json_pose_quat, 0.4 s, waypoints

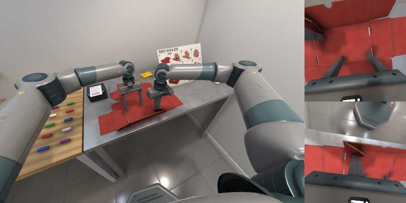R 566 -163 25, 0 9 -100, -18 98 9, 0. L 637 -29 16, -16 -3 -99, -18 98 0, 91. Base. Camera 132 -22 534, 69 -18 -70, -26 -97 0
{"right": {"position": [0.566, -0.163, 0.025], "rotation": [0.005, -0.088, 0.995, 0.046], "gripper": 0.000}, "left": {"position": [0.637, -0.029, 0.016], "rotation": [0.082, 0.088, -0.993, 0.007], "gripper": 0.091}, "base": [0.000, 0.000, 0.000]}

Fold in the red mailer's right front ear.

{"right": {"position": [0.635, -0.207, 0.044], "rotation": [-0.002, -0.088, 0.996, 0.016]}, "left": {"position": [0.636, -0.029, 0.004], "rotation": [0.087, 0.086, -0.992, 0.008]}}
